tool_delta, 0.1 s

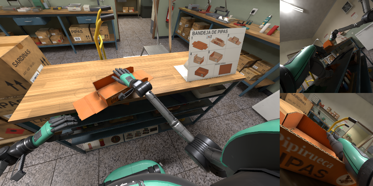R -98 439 449, -30 86 41, -52 -51 69, 29, tips 56 104 74, 27 143 97, 5 153 102, -17 144 98, -40 123 85. L -322 492 188, 65 56 51, -45 83 -34, 59, tips 15 -10 124, 21 -84 125, 4 -84 125, -13 -84 122, -27 -87 109. Base. Camera 1298, 2 75 66, 100 -3 0

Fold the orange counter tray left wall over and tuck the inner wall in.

R500495507501500500498t500500500i500497503m500500500r500497504 L499493513500500500501t500500500i500499500m499500500r500500500l500500500 B500500500
